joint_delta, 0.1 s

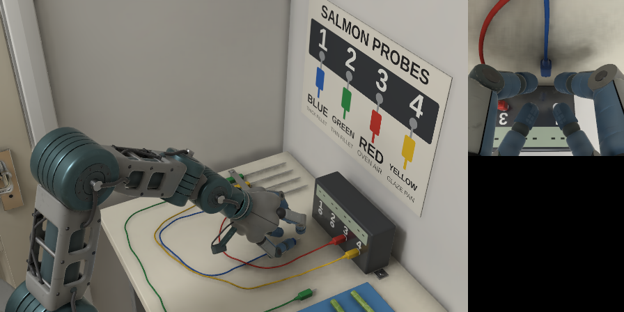R joints 44 -57 11 121 10 4 -35, 679 -65 928, 71 -3 -71, 53 69 50, 31, tips 0 -26 158, 25 0 157, 0 25 157, -25 0 158. Torso joints 515. Camera 69 -826 1826, 43 68 -59, 85 -53 0

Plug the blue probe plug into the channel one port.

R499504520503498475502501t500500500i500500500m500500500r500500500
